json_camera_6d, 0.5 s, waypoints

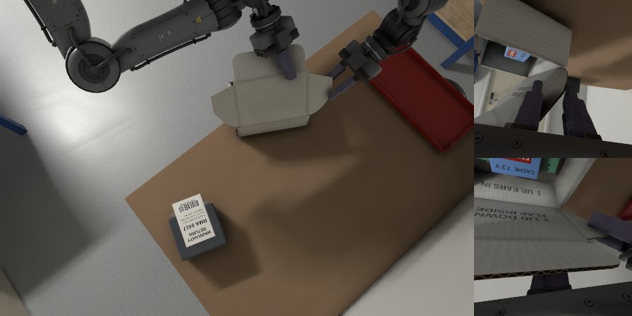R 126 -202 807, 44 72 53, 80 -59 13, 0. L 234 -175 861, -66 59 47, 56 80 -22, 29. Base. Camera 939, 0 -24 -97
{"right": {"position": [0.126, -0.202, 0.807], "rotation": [-0.408, -0.366, 0.836, 0.799, -0.586, 0.134], "gripper": 0.000}, "left": {"position": [0.234, -0.175, 0.861], "rotation": [0.500, -0.119, 0.858, 0.560, 0.800, -0.215], "gripper": 0.029}, "base": [0.000, 0.000, 0.000]}

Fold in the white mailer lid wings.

{"right": {"position": [0.120, -0.212, 0.812], "rotation": [-0.436, -0.375, 0.818, 0.790, -0.595, 0.148], "gripper": 0.000}, "left": {"position": [0.244, -0.172, 0.857], "rotation": [0.486, -0.175, 0.856, 0.614, 0.766, -0.192], "gripper": 0.018}, "base": [0.000, 0.000, 0.000]}
